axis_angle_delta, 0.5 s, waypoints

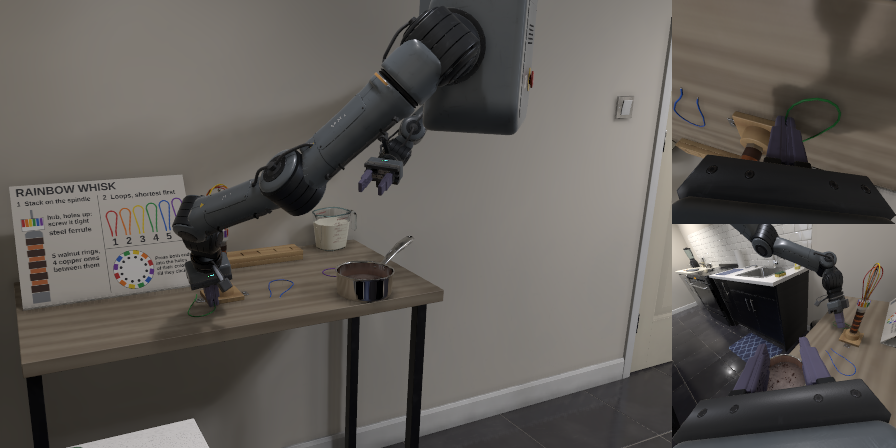R 288 -250 256, 7 96 -29, 100 -5 7, 43. L 577 76 25, 17 -44 -88, 75 64 -17, 1. Base. Camera -174 1382 617, 31 -91 -26, -94 -33 2

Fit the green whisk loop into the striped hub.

right position: -0.1 0.0 0.0; rotation: -0.94 0.16 -0.29 0.9
left position: 0.1 -0.2 0.0; gripper: 0.0
base: 0.0 0.0 0.0
